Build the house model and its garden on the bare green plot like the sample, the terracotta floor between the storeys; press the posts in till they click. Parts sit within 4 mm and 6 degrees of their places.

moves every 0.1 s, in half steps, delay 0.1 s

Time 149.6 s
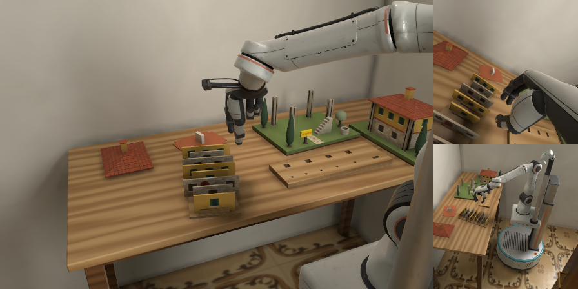C526 R506611481499600509490491599036t521537677i534596679m509593678r486557594l469556584e599526389

R473560458497498500500t500511500i500493500m500495500
R486556477t500504500i500495500m500496500
R498540490t500501500m500499500
R501520498t500503499i500496499m500497499r500500499l501500499
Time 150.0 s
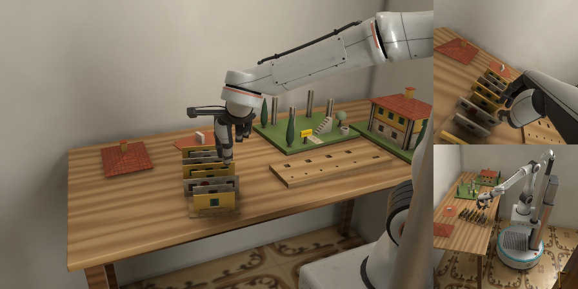C526 R499623471500600509489491599013t521549677i534584679m509584678r486557594l469556584e596525391

Rt500502500i500499499m500499500r499500500l501500500
Rt500502500
Rm500501500r500500501l500500501
hold
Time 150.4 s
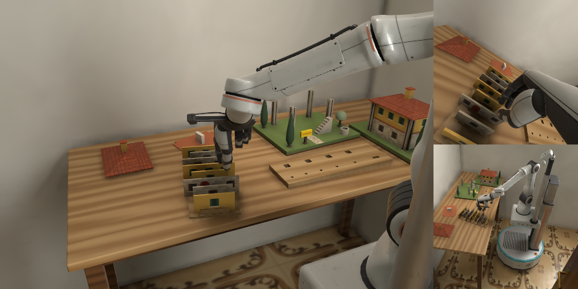C526 R499626471499600508489492599010t521550677i534582678m509582678r486557594l470556584e595525392

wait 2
R503498503
hold
R503500500
hold
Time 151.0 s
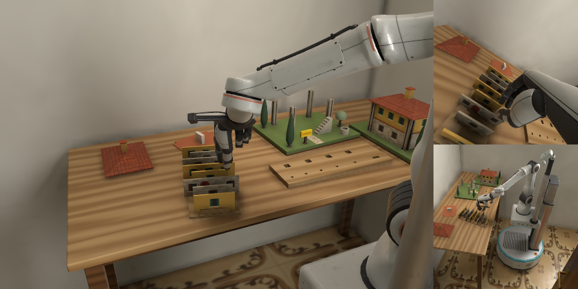C526 R499626471499600508489492599010t521550677i534582678m509582678r486557594l470555585e595525392

hold
B504501500
B516504499
B531507498
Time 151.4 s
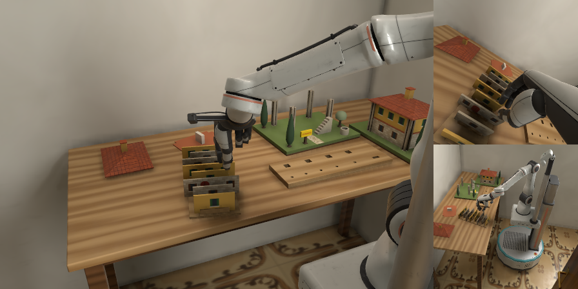C526 R498626472499600509489491599010t521550677i534582678m509582678r486557594l470555585e595525392

B544510497
B550511497
B550512497
B541510497
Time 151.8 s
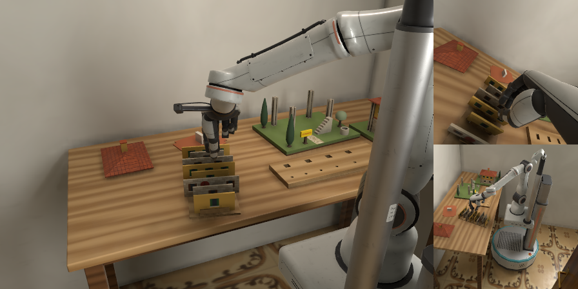C526 R488626490499600509489491599010t521550677i534582678m509582678r486557594l470556585e585525407

B528506498
B513502499
hold
hold
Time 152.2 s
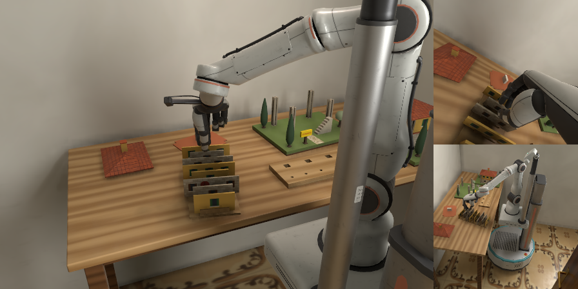C526 R483626499499600508490492599010t521551677i534582678m509582678r486557594l470556585e578525419

hold
hold
hold
hold
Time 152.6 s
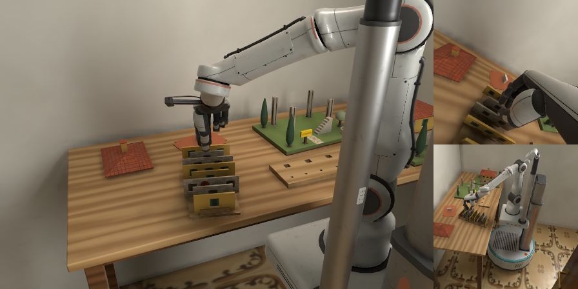C526 R483626499499600508490492599010t521551677i534582678m509582678r486557594l470556585e578525418

R502516494
R501532490
R501540493502498501500
R503540497
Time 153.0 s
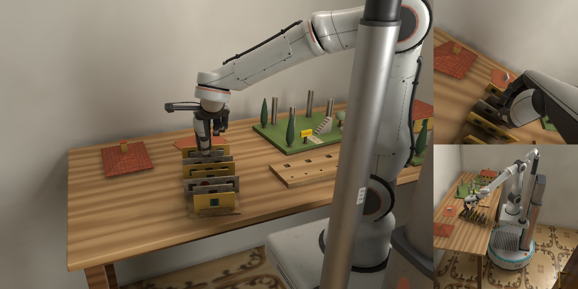C526 R483631498499600509490491599010t521551677i534582678m509582678r486557594l470556585e577525419

R503534497500500500500
R501522498
R502510501
R503502500
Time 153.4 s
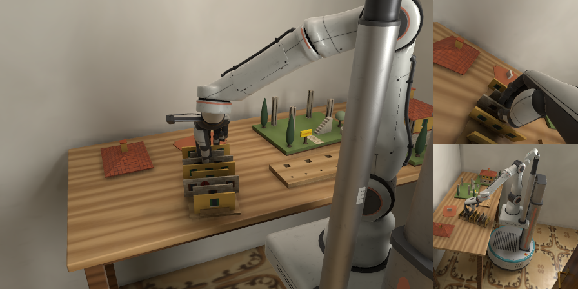C526 R483637497499600509489491599010t521551677i534582678m509582677r486557594l470556585e574525420

hold
Rm500500501
Rt500504500i500498500m500498501
Rt500506500i500496500m500496500
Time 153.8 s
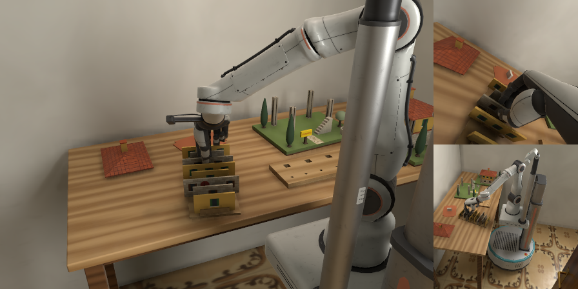C526 R483637497499600509489491599010t521551677i534582678m509582678r486557594l470556585e574525420

Ri500496500m500495500
Rt500505500i500495500m500495500
Rt500502499i499500500m501500500
Rt501508497i499498499m500498498r500500498l500500499
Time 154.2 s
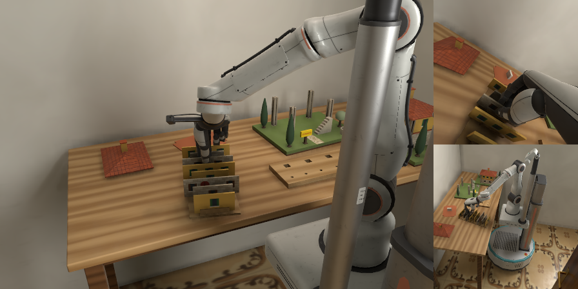C526 R483637497499600509489491599002t521554678i534578678m509578679r486557594l470556585e574525420

Rt501513495i499496498m500496497r500500496l501500496
Rt501516494i499493497m499493496r500500496
R502500501t501514495m499493497r500500496l501501496
R502488501r500500496l501501496
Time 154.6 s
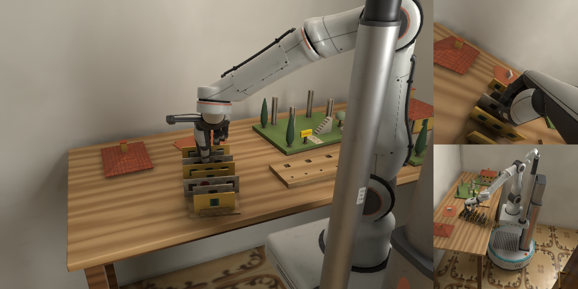C526 R483637497499600509489491599000t521557676i534578678m509578677r486557590l470556581e574526420

R503476500r500500496
R502464501r500501496l500501497
R502456504r500501496l500501497
R508438518500498500500
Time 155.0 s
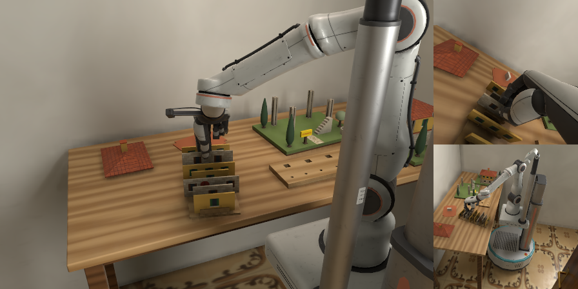C526 R483632497499600509489491599000t521557676i534578677m509578677r486557585l470557577e576525419

R516424533500496500500r499501496l500501497
R528428556498496499500
R535442576498494499500
R541458587500494500500r500502498l500501498
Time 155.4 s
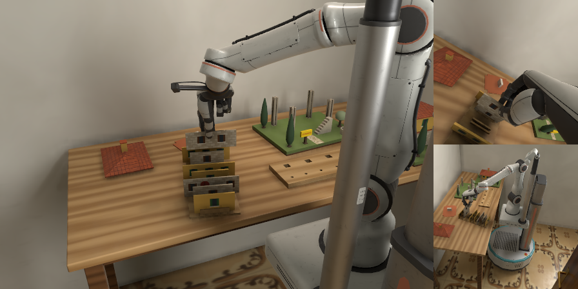C526 R487617507499600508486492599000t521557676i534578677m509578677r486558581l469558573e581526417

R547468589500494500500
R553472589500492500500
R554474587503492500500r499502499
R558474585503494500500
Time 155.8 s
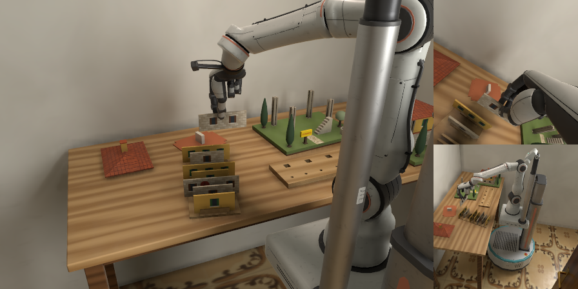C526 R497610526499600506481494598000t521557676i534578677m509578677r486560580l469559572e579525417

R559476584501494498500
R562476581501494498500
R565476578503494500500
R569474579503494500500
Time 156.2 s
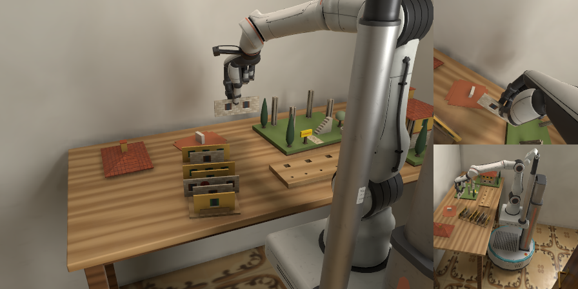C526 R510605544499600506475494597000t521557676i534578677m509578677r485561579l469559572e576525421

R570476578501494498500
R571478573501494498500
R576476572501494498500
R577474567501494498500
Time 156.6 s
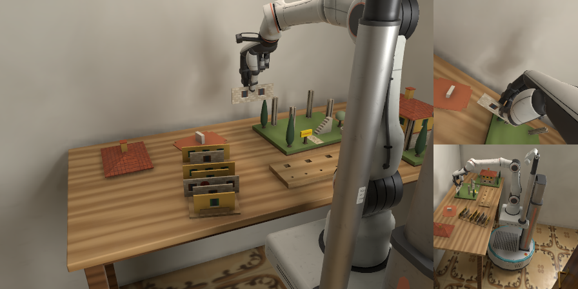C526 R525600561500600505470495595000t521557676i534578677m509578677r485561579l469559572e574526429

R579476564501494498500
R582476561503494500500
R582476558503494500500
R585476558501494498500
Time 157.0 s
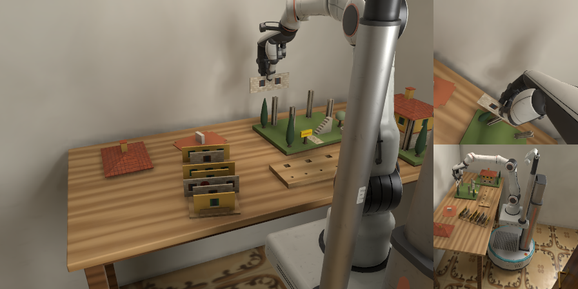C526 R543595576500600506465495594000t521557676i534578677m509578677r485561579l469559572e574528439

R584482555500496500500
R584496550500496500500
R581512541501494498500
R556532527
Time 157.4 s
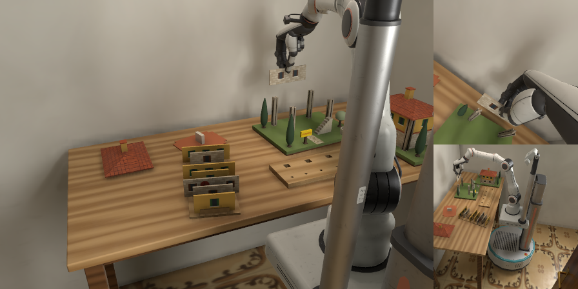C526 R561593588499600505461495592000t521557676i534578677m509578677r485561579l469559572e577532451

R531544514
R509540502501500498500
R503526497
R500512497
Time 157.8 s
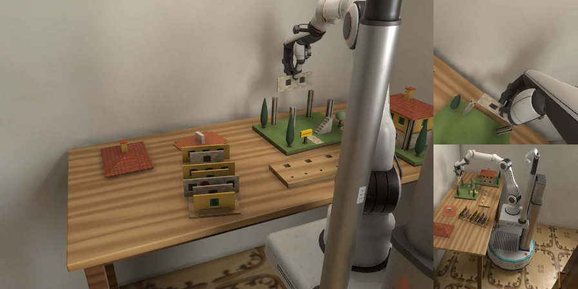C526 R568601591500600505460495591000t521557676i534578677m509578677r485561579l469559572e580534456

hold
hold
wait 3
R498496496
hold
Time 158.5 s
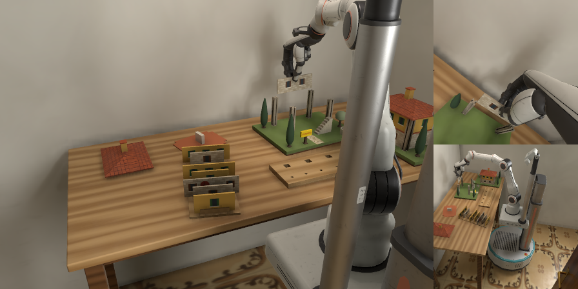C526 R568603591500600505460495592000t521557676i534578677m509578677r485561579l469559572e580534456

hold
hold
Rt501513496l501499502
hold
hold
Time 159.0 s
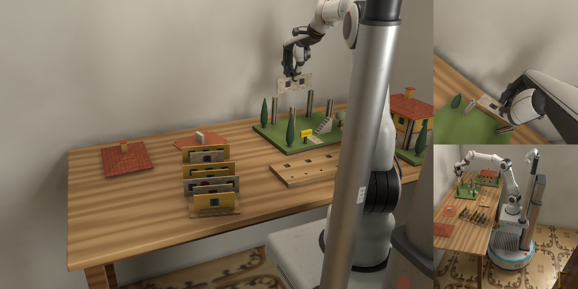C526 R567602591500600505460495592000t521556676i534578677m509578677r485561579l469559572e580534456

Rl501499502
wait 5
R500500494502500501500
R501502493504500501500
R501504493507500501500
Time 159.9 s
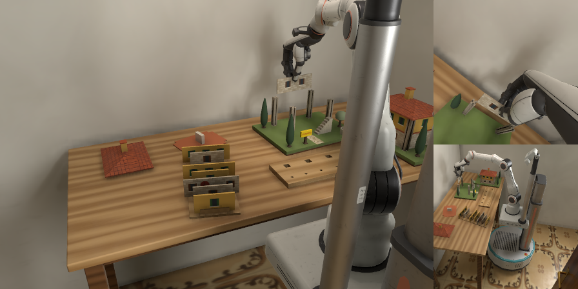C526 R567603591500600506460495592000t521556676i534578677m509578677r485561580l469558574e580533455

R500506494506500502500
R500510494
R500508497502498501500
R500506497
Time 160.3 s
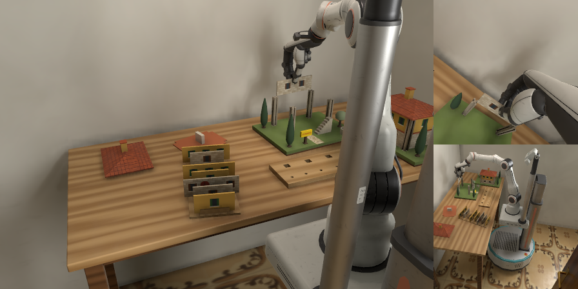C526 R567604590499600509460491591000t521556676i534578677m509578677r485561580l469558574e580532453

R500506497
R500506497
R500504497
R500504497
